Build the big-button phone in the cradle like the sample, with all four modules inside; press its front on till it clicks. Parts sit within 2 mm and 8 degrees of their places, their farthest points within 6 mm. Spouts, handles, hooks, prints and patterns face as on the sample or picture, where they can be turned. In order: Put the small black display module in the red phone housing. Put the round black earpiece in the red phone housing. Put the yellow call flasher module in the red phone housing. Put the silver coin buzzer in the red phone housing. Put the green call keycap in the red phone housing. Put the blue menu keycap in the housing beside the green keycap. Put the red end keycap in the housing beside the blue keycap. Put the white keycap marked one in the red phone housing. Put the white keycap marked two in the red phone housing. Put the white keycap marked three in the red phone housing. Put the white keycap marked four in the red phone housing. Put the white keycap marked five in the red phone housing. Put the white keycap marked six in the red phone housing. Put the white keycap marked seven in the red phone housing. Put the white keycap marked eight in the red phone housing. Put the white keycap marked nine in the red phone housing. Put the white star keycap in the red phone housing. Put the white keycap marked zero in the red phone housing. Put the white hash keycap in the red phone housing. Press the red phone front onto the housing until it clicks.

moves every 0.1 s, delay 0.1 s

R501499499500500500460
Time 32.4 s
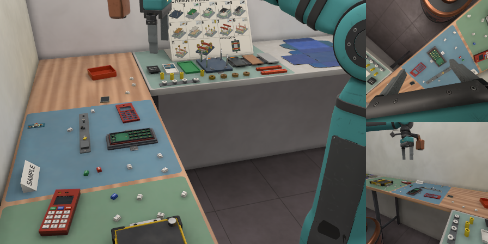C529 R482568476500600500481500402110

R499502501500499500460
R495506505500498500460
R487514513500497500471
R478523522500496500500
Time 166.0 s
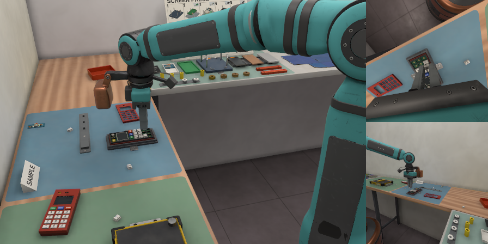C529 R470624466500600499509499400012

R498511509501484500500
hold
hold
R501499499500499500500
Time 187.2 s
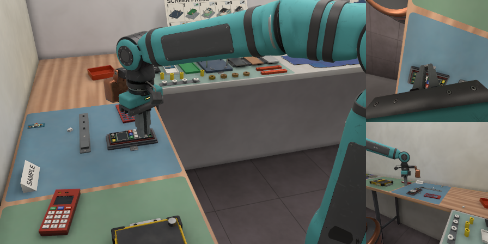C529 R472622453500600499424499435008

R504505529501522500500
R504512526500523500500
R504515522500522500500
R503515515501519500500
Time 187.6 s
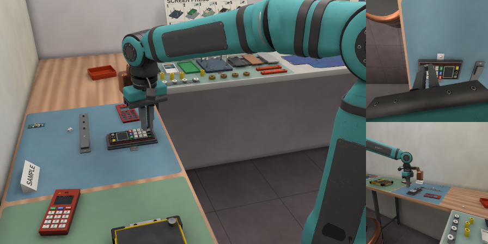C529 R473624463500600499409499458008

R502511508501514500500
R501505502501508500500
hold
R501499499
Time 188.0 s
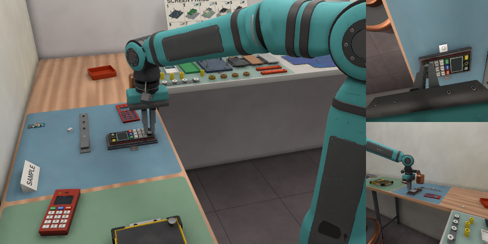C529 R473628467500600500404500473008

hold
R501499499500500500500
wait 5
R501501498
R501504498500501500500
R501505498
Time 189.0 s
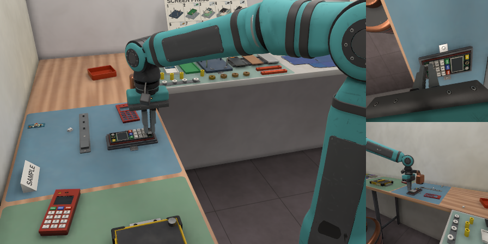C529 R474629466500600500404500474008

R500504499
R500502499
hold
R501500499
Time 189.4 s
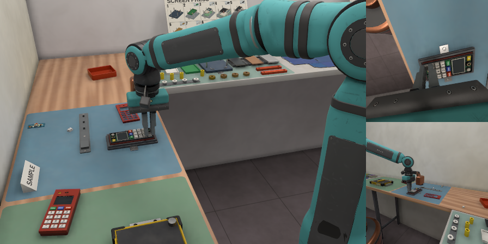C529 R473631466500600500403500474008

hold
hold
R501499499500500500507
hold
hold
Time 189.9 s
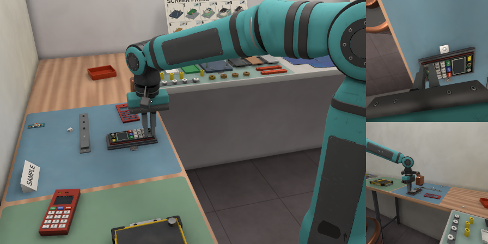C529 R474631466500600500403500474015

hold
R500497499
R500493499
R497486500500502500506
